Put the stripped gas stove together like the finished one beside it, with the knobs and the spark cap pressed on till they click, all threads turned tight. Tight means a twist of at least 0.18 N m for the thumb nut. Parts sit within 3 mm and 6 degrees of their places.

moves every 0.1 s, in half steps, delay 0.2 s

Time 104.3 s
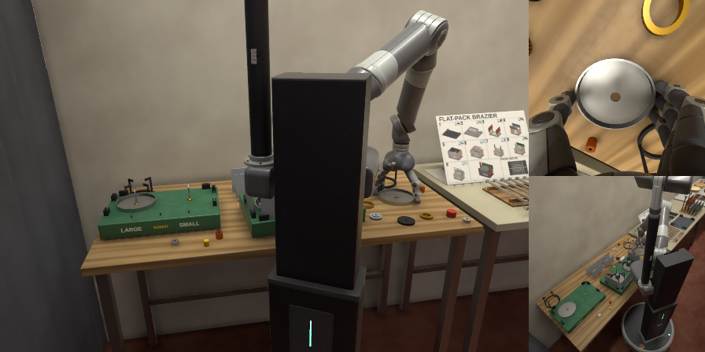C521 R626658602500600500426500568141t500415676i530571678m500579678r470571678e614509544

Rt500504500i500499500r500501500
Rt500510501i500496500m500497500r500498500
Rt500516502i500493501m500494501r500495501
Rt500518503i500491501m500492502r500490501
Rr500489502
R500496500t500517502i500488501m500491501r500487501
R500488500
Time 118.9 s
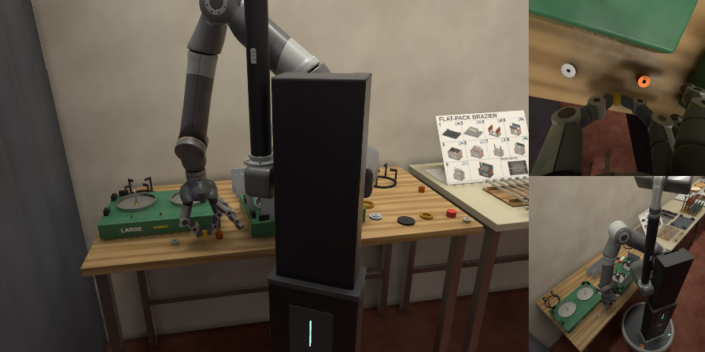C521 R448647523504600501594496534010t500482674i530608669m500515677r470608669e476487515

R435448539499488498500i500491504r500492504e517492519
R428460544499490498500i500493504e501506523
R425472547500490500500e489518525
R424484549501488502500r500497501
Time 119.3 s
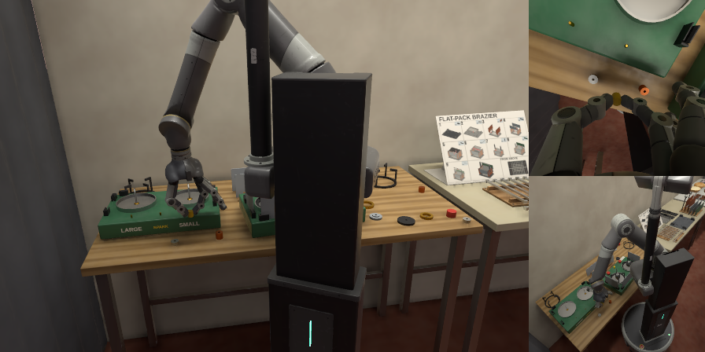C521 R435634531504600502590495543010t500482674i530598674m500515677r470599675e484481518

R421494548500488500500
R421504548500488500500
R430514543501488502500
R448522533501488502500
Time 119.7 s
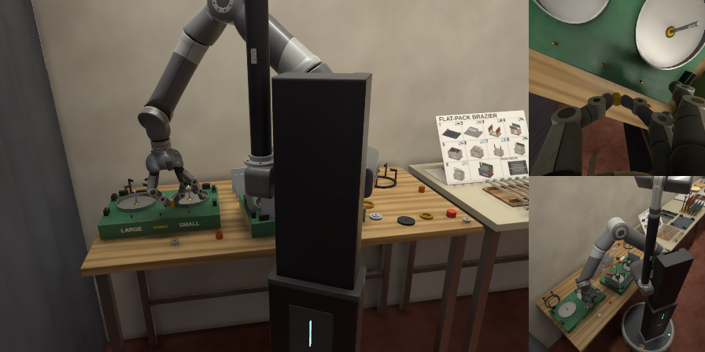C521 R416631543504600502585495552010t500482674i530595676m500515677r470595676e478489525

R469526519501490502500
R486524507501494502500
R496518501501496502500
hold
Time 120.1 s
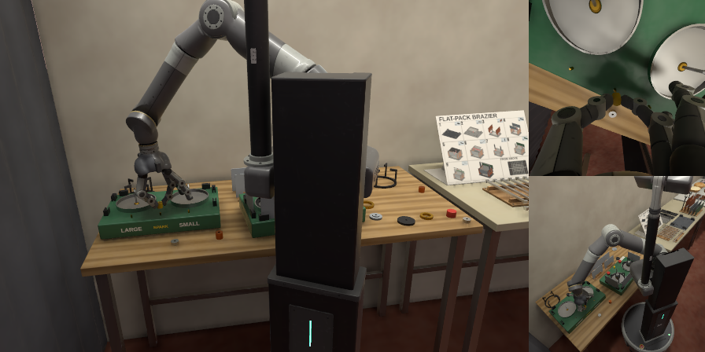C521 R408636548504600502582495558010t500482674i530595677m500515677r470595676e473497529

hold
hold
R502502499
R502506499
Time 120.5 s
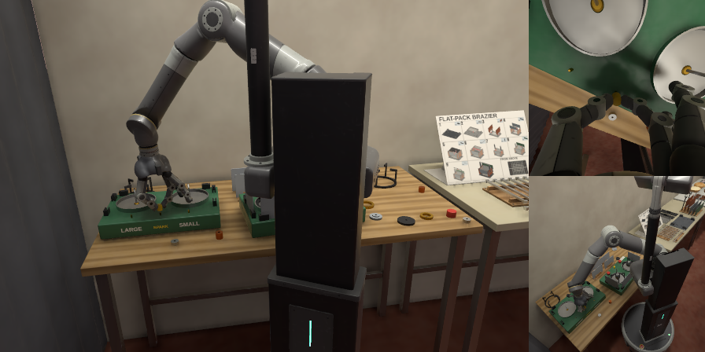C521 R408637548503600503581496559010t500482674i530595677m500515677r470595676e472497529

R502510499
R500512500
R500512500
R500512500
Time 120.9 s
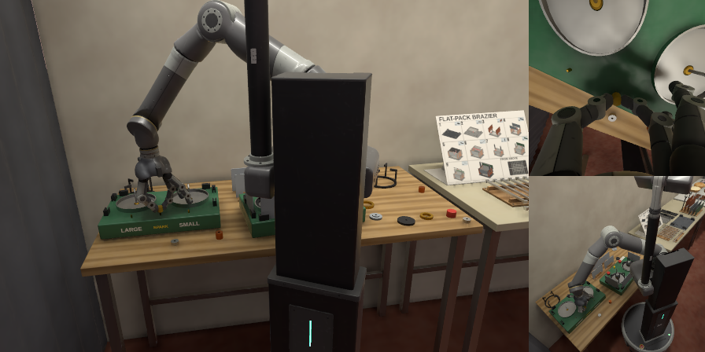C521 R408639548503600503581496559010t500482674i530595677m500515677r470595676e472498529

R500512500
R500512500
R502516499
R502522499
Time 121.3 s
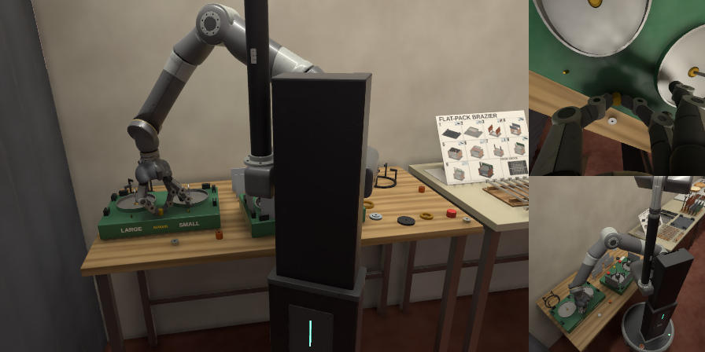C521 R408642548503600503581496559010t500482674i530595677m500515677r470595676e471500529

R502532499
R504540499
R504538499
hold
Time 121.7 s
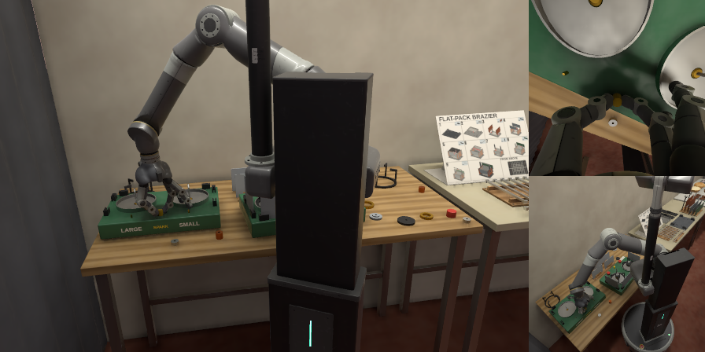C521 R408643548502600503581496558010t500484673i530595677m500516676r470595676e470501529

R504526499
R506516498
R506506498
R506498498
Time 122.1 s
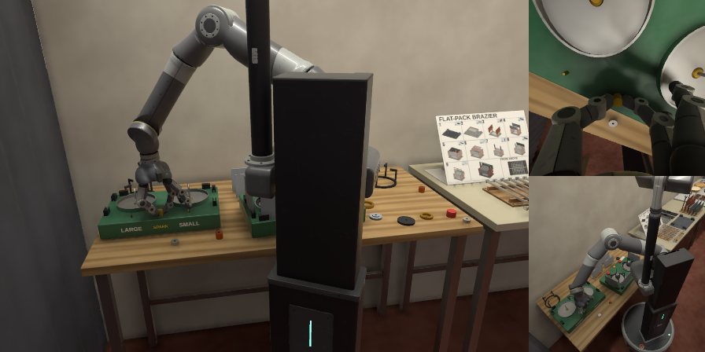C521 R408643548503600503581496558010t500484673i530595677m500516676r470595676e470501529

R504498499
R504498499
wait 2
Rt500529486i500498500m500456474r500498501
Rt500524489i500497501m500463480r500496502
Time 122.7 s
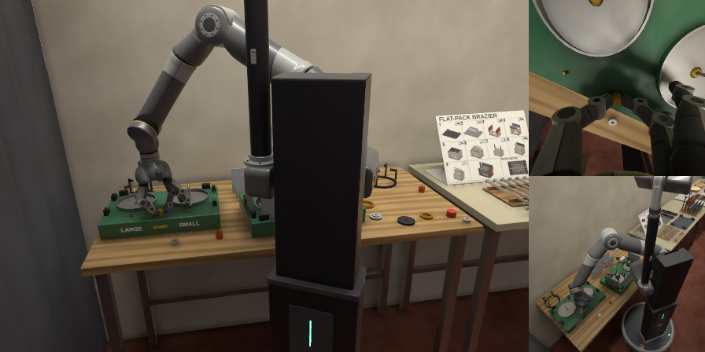C521 R408642548503600503581496559010t500483674i530595677m500515676r470595676e470500529

R504494499t500519492i500495502m500470486r500493503
R504490499t500514495i500493503m500478491r500493503
R503484497t500509497m500487495
R501476497t500506498i500499500m500491497r500501500
R501464497t500506498i500504498m500494498r500504498
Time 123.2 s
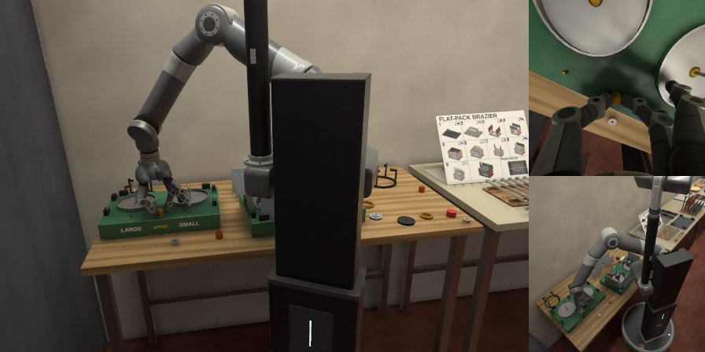C521 R408641548503600503581496559011t500481675i530589679m500515678r470588679e471500529

R502462499t500504498i500508497m500496498r500507497
R502480499t500501500i500510496m500499500r500509496
Ri500511495m500500501r500511495
Rt500500502i500530480m500500502r500531480
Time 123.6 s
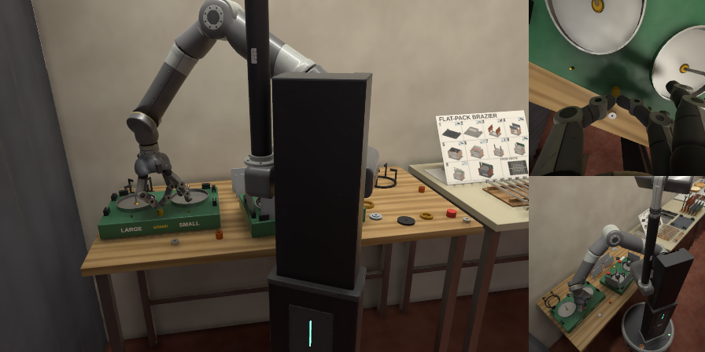C521 R408635548503600503581496558001t500485674i530594677m500510676r470594677e473496528

Rt500501502m500500502
R500500500i500521485m500498502
R500498500t500495501i500507494m500508501
R500490500t500486500i500503498m500516500
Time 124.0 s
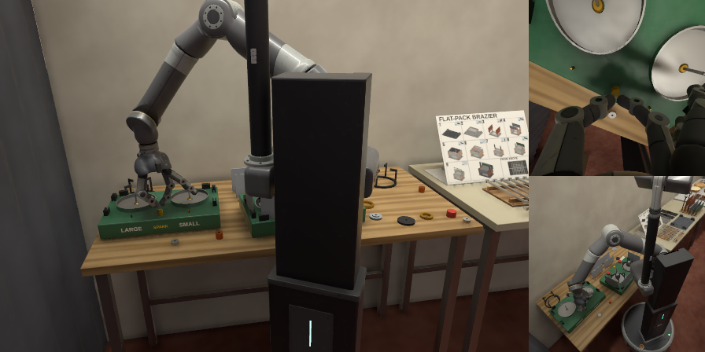C521 R408635548503600503581496558001t500485675i530620660m500510678r470621660e473496528

R502476499500496500500t500483500m500519500
R511462496500470500500t500487500e528474507
R525454493500442500500m500507500
R543460490500430500500
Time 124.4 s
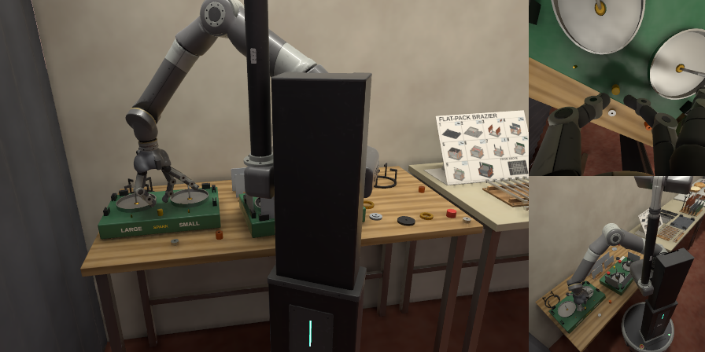C521 R408631548503600503578496562028t500474676i530626656m500525678r470624657e474494528

R556474485498428501500
R561488481497428499500
R564494482499428498500
R564500482500428500500
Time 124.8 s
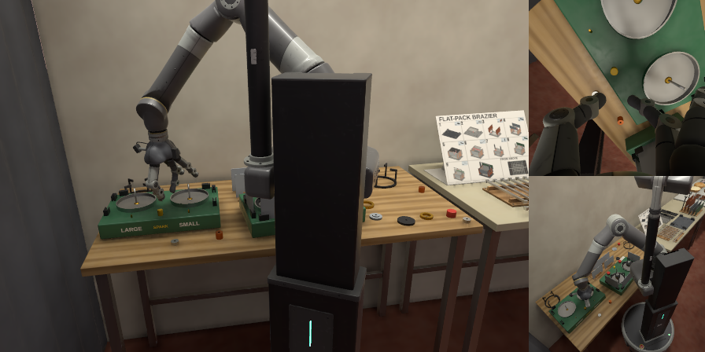C521 R418624545501600504536496593037t500469676i530625657m500529678r470624657e485485530

R564504482500428500500
R564508482499428498500
R562512483497430499500
R562516485497430499500
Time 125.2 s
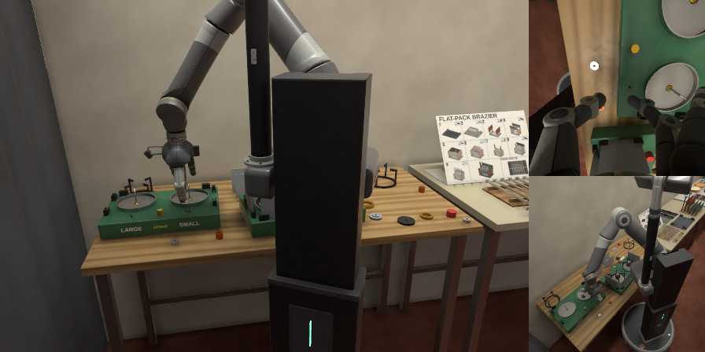C521 R434625541498600504474496596037t500469676i530625657m500529678r470624657e496478532

R561522486499430498500
R558528484499428498500
R554532484499428498500
R549540488499430498500e504514530
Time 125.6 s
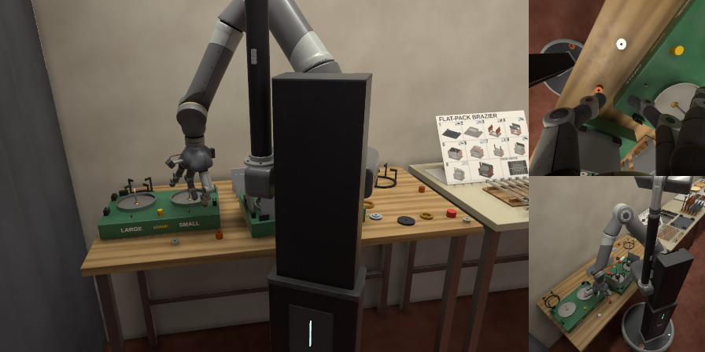C521 R446628538497600503432496573037t500469676i530625657m500529678r470624657e501477535

R543546490500430500500e492522532
R533554493500430500500e480528528
R525556492499432498500e470534523
R513548495499442498500e472532518
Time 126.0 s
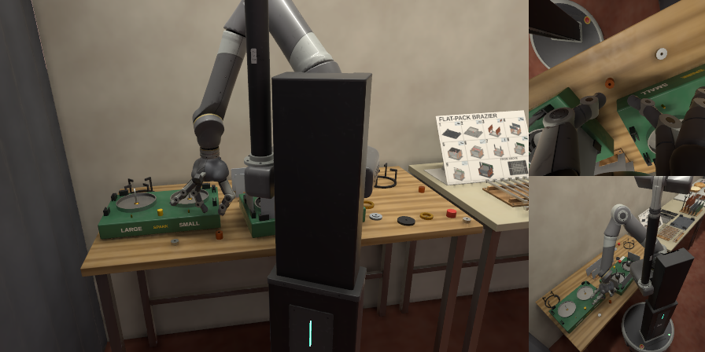C521 R456638535497600501403497526037t500469676i530625657m500529678r470624657e502479541

R506534498500454500500
R503516501500476500500
R502504499
hold
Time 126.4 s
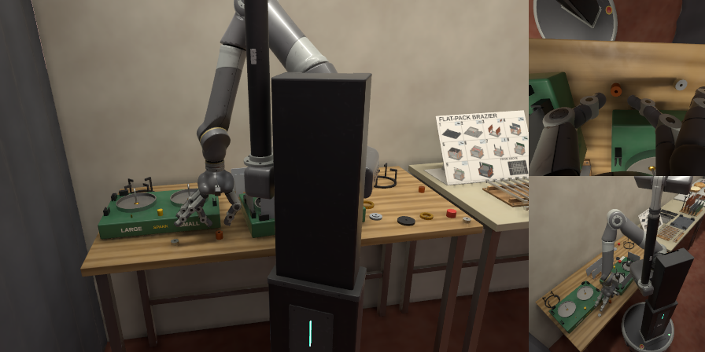C521 R459647534498600499401498485037t500469676i530625657m500529678r470624657e496486545

hold
R498510501
R498520501
R500524500
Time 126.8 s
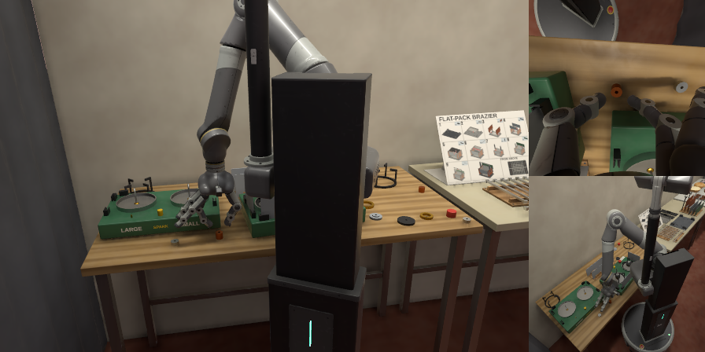C521 R459648534498600499401498485037t500469676i530625657m500529678r470624657e496487545

R502524499
R502524499
R500524500
R500520500
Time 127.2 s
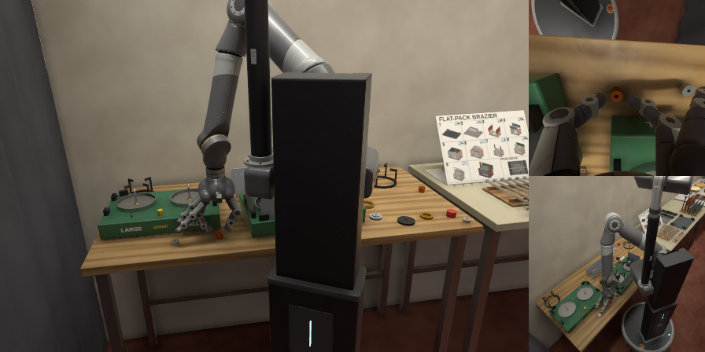C521 R458653534498600499401498485037t500469676i530625657m500529678r470624657e491490545

R500516500
R500508500
hold
hold
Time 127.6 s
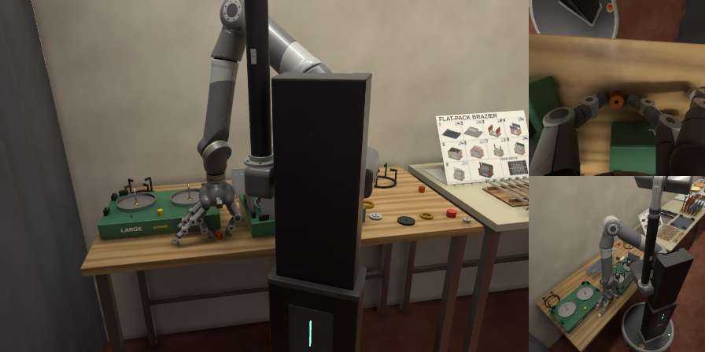C521 R458657534498600499401498485037t500469676i530625657m500529678r470624657e486493543

hold
Rt500505500m500496500
Rt500506500m500495500
Rm500495500
Rt500506500m500495500
Rt500506500m500495500
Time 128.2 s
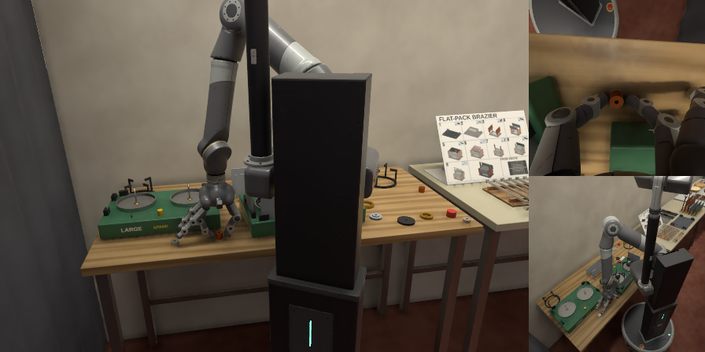C521 R458657534498600499401498485028t500473676i530625657m500525678r470624657e486493543

Rm500495500
Rt500506500m500495500
Rt500503499i500499501m500496499r500500501
Rt500507497i500496503m500489496r500495505
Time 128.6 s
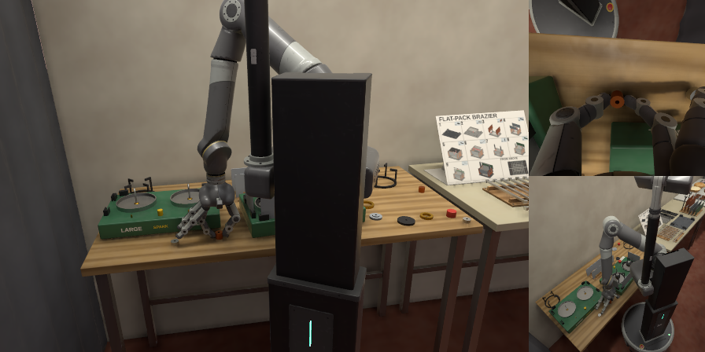C521 R458657534498600499401498485021t500478676i530625657m500521679r470624657e486493543

Rt500510495i500492507m500483492r500493506
Rt500511495i500492507m500482492r500491508
R500492500t500512496i500492506m500481493r500491507
R500482500i500492506m500482494r500493505
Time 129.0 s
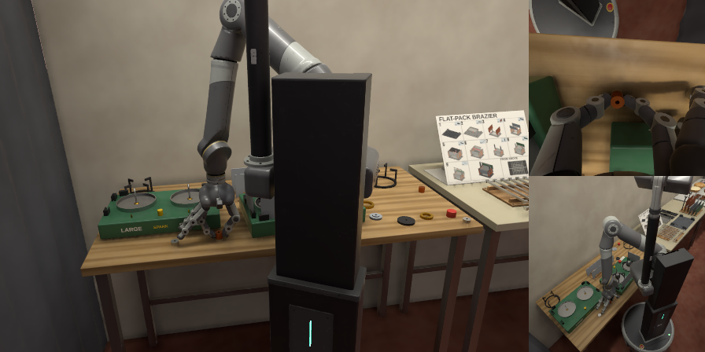C521 R458657534498600499401498485018t500479676i530620661m500520678r470619662e486493543

R502470499i500492505r500494504
R500458500500502500500i500492505m500482493r500494504
R495440504500514500500i500492505r500494504
R491428505500528500500i500492505r500494503
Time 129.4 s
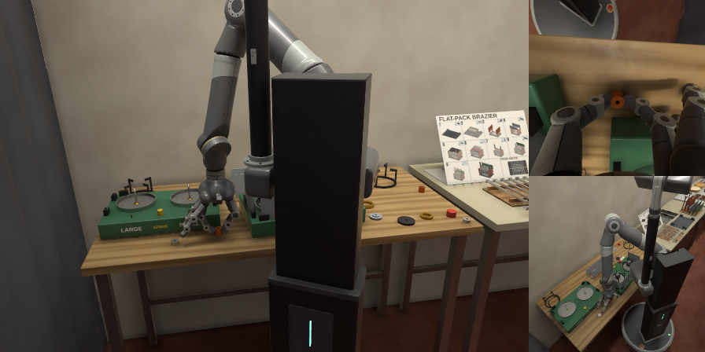C521 R458652534498600499401497485017t500480676i530610668m500520678r470610669e489491544

R480426509500534500500i500492504
R467428515500534500500
R457436521500534500500i500496502r500495502
R449444524497534499500t500511496i500496502r500494503
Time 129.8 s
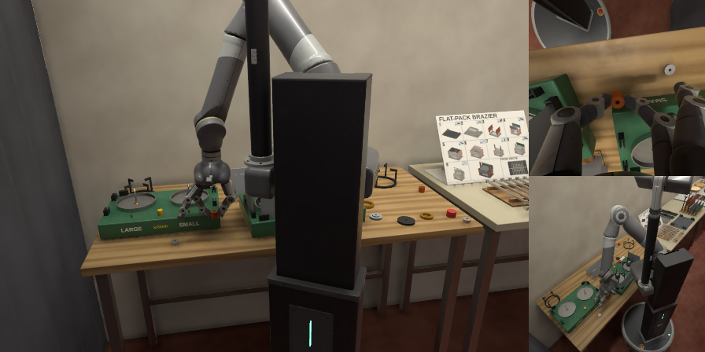C521 R454635536497600501400497509017t500480676i530599674m500520678r470603672e504480543

R441452526497534499500i500496502r500493503
R438458530500534500500
R434464531500534500500
R433468532500534500500
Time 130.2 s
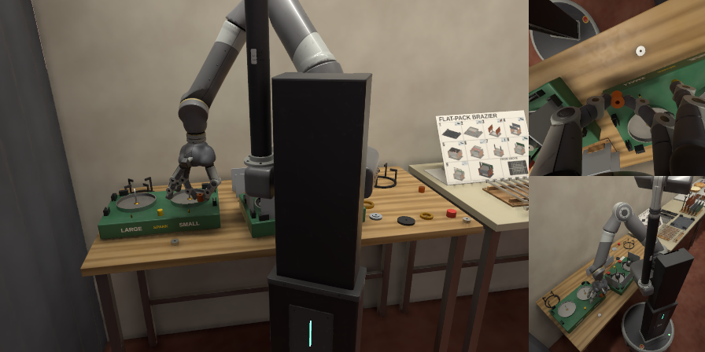C521 R443625541498600500405498532017t500480676i530596676m500520678r470597675e506478543

R431474534500534500500
R429476535501534502500
R429482535501534502500
R429484535503534501500e463528509
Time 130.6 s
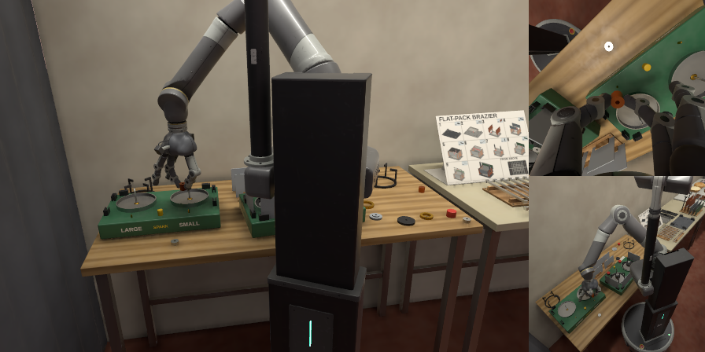C521 R428618549498600501417498556017t500480676i530595676m500520678r470595676e502481543

R429488535502534499500e460534507
R428492535500534500500
R427496533501534502500
R427498533501534502500
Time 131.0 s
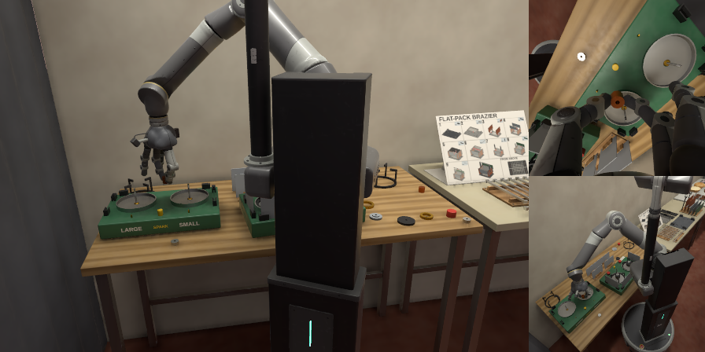C521 R412615557499600502435498576017t500480676i530595676m500520678r470595676e494487545

R427502533501534502500
R428506535503534501500
R429512535503534501500
R433520532501534502500
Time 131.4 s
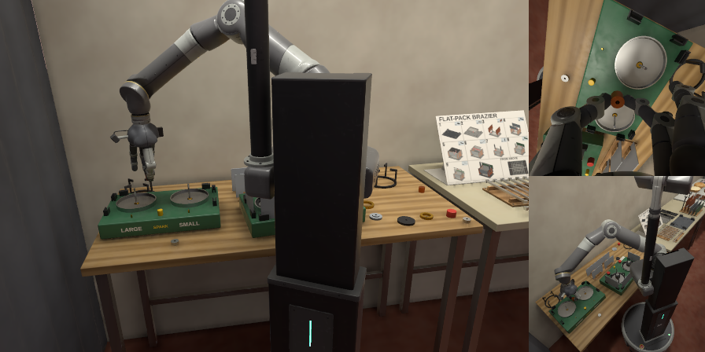C521 R394615565500600502460498592017t500480676i530595676m500520678r470595676e480501545

R444526528501534502500
R458530521503532501500
R476526510503524501500
R493520504501514502500
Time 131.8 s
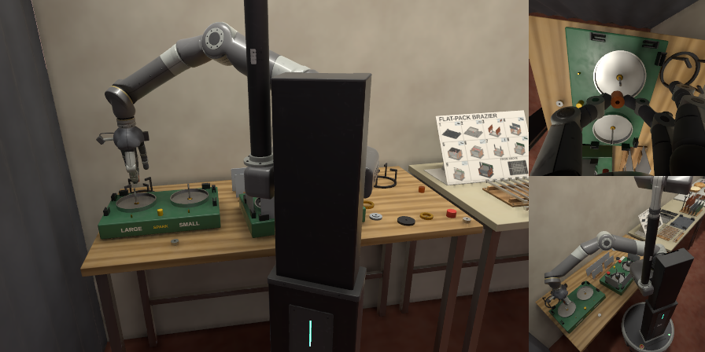C521 R382621571500600502485498599017t500480676i530595676m500520678r470595676e469515543

R501510502501506502500
hold
hold
R499500498
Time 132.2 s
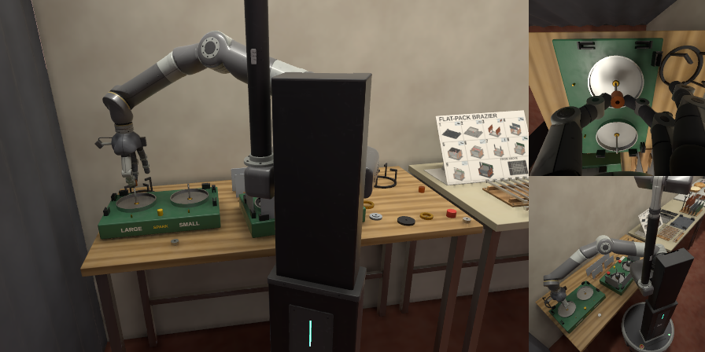C521 R381624572500600502492498600017t500480676i530595676m500520678r470595676e468518543

hold
hold
R499502498
R499508498
R502512499
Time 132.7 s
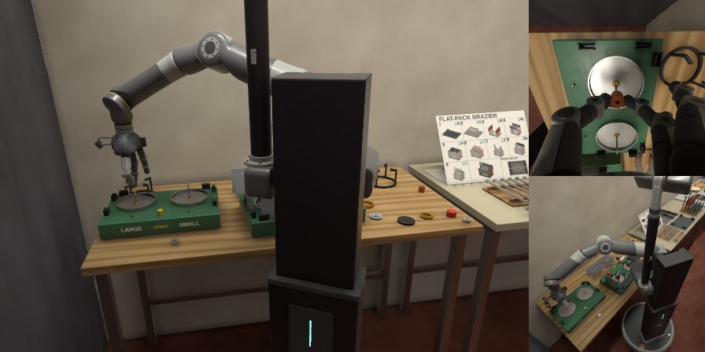C521 R380624572500600503492497600017t500480676i530595676m500520678r470595676e468518543

R502518499
R502526499
R500532500
R500532500
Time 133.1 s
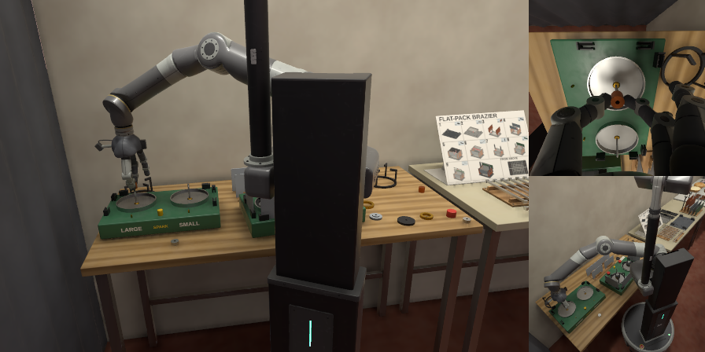C521 R380627572500600503492497600017t500480676i530595676m500520678r470595676e468519543

R500530500
R502530499
R500528500
R500524500
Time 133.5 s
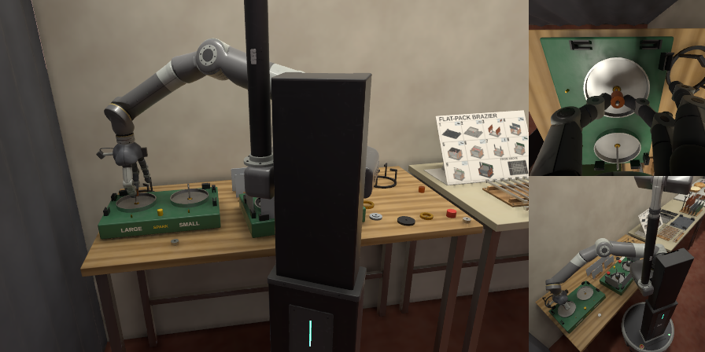C521 R380634572500600502492498600017t500480676i530595676m500520678r470595676e466523544

R500518500
R500512500
R502506499
R502502499
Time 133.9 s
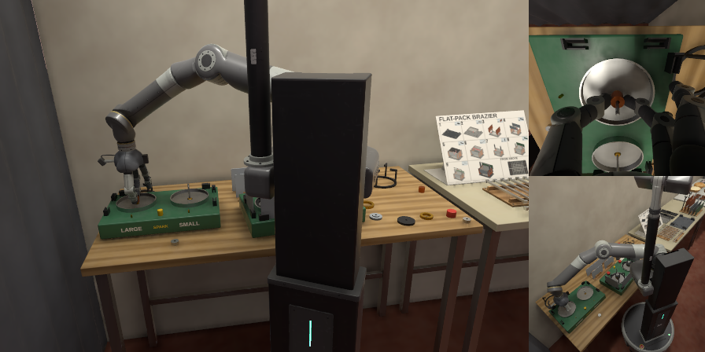C521 R380640572500600503492497600017t500480676i530595676m500520678r470595676e465527544

hold
hold
Rt500505498m500490497
Rt500501500m500499500
Rt500498500m500501500
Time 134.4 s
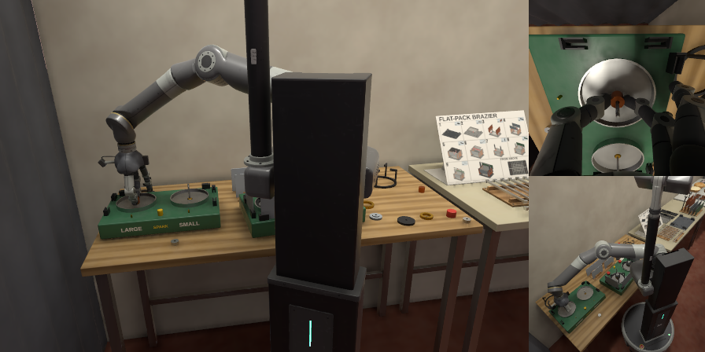C521 R380640572500600503492497600017t500479676i530595676m500520678r470595676e465527544

R500498500t500497500m500503500
R500488500t500496500m500504500
R503476501t500492500i500508496m500508500r500508496
R515460501t500492500i500517491m500506500r500518490
R531450504t500494500i500521487r500520488
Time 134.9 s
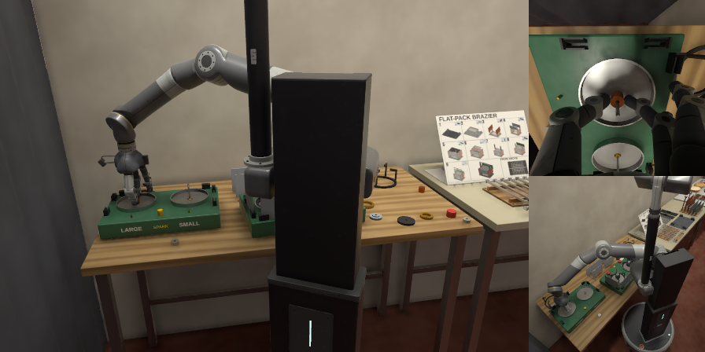C521 R380640572500600503492497600023t500476676i530595676m500523678r470595676e465526544

R558448510i500519486r500519487e547428520
R583452514i500511491r500512491
R599460517i500509493r500509494
R603468516i500506496r500505496
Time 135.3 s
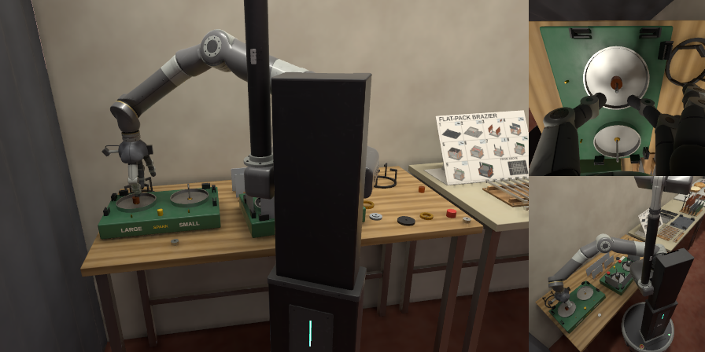C521 R390629573499600503492497600036t500469676i530617663m500529678r470617663e476509547

R603474516
R603476517i500501499r500502499
R603478517
R605482517i500502498
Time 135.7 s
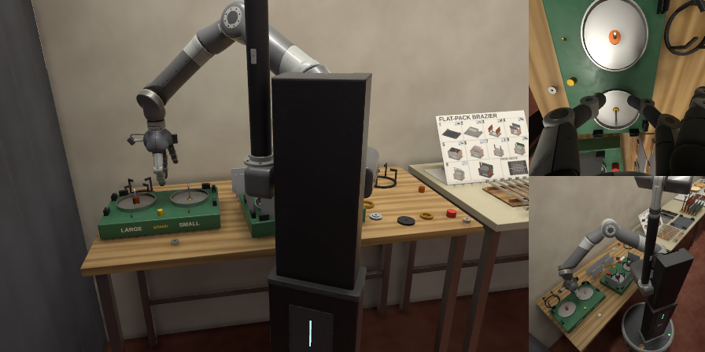C521 R412622577499600503492497600037t500469676i530623658m500529678r470623658e491493549

R605484517
R603486517i500503497
R603486517
R605488517
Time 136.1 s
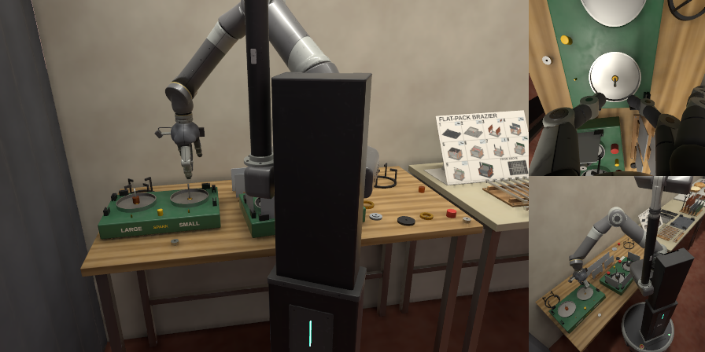C521 R433618580499600503492497600037t500469676i530622659m500529678r470625657e502485549

R605490517
R603490517e563472493
R604490519
R606492519499498498500
